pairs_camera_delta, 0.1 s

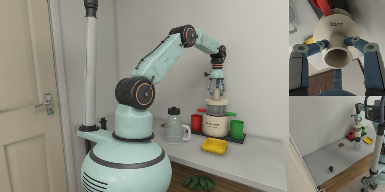R 451 -18 1111, 3 99 16, 100 -3 -4, 43, tips 0 -28 146, 28 10 146, -25 19 146. Base. Camera 449, -2 -99 -17

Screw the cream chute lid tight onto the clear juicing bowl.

position x=+0 y=+2 z=-2 rotation rx=-0.3 ry=-0.1 rz=+0.4 grip=-15 thumb thumb_x=+0 thumb_y=+5 thumb_z=-2 index index_x=-10 index_y=+0 index_z=-3 middle middle_x=+8 middle_y=-10 middle_z=-3 | base forward=+0 left=+0 turn_left=+0.0
